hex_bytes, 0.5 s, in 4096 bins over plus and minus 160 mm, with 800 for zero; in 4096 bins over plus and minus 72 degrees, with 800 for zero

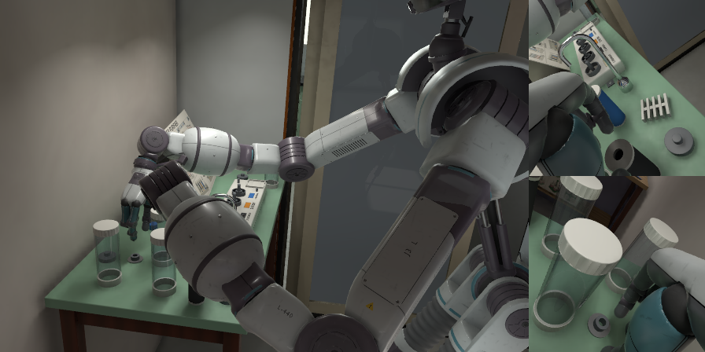R -315 587 1112, 0 100 -3, -29 -3 -96, 24, tips 21 28 153, 22 89 155, 8 54 93. L -128 549 907, 0 100 0, -18 0 -98, 30, tips 24 -23 135, 24 -93 137, 9 -54 93. Base. Camera 663, 2 34 94, 100 -6 0

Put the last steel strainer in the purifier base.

82B9609AE803803771CC6800800800800800800800800800800800800800800800BD8800800800800800800800800800800800800
